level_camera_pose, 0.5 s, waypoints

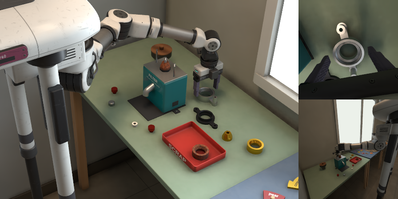R 245 1172 1604, 0 100 0, 85 0 53, 88. Base. Camera 1212, 1 61 79, 100 -2 0
R561793651500600500585500553088 B500500500

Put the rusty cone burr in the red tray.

R553758650500600500584500554054
